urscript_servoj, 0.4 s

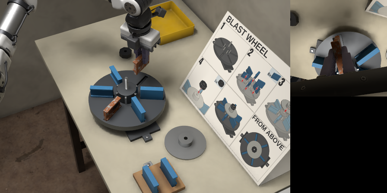R joints -49 109 78 108 74 95 -88, 706 -56 142, 9 5 -100, 45 -89 -1, 14. Torso joints 575. Base. Camera 240 -932 1036, 32 60 -73, 88 -48 0
servoj([-0.8539, 1.9041, 1.3651, 1.8764, 1.2902, 1.6597, -1.5323])
rq_move(221)
set_torso([0.575])
set_base([0.000, 0.000, 0.0000])

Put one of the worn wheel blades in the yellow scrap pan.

servoj([-0.8747, 1.8568, 1.3980, 1.6640, 1.3599, 1.6776, -1.1495])
rq_move(255)
set_base([0.000, 0.000, 0.0001])
